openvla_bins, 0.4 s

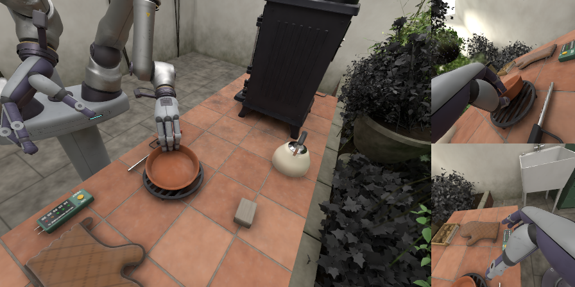R -328 -32 405, 56 78 26, -65 61 -45, 106, tips 16 -12 136, 28 115 137, 5 116 138, -18 116 134. L -150 8 587, 5 97 26, -28 -23 93, 1, tips 17 -45 136, 24 -64 138, 5 -62 137, -13 -66 133. Camera 478, 10 -74 -66

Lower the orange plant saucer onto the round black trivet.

128 128 128 128 128 128 255 128 128 128 128 128 128 128 128 128 128 128 128 125 139 144 128 128 128 0 128 128 128 128 127 129 128 128 128 128 127 128
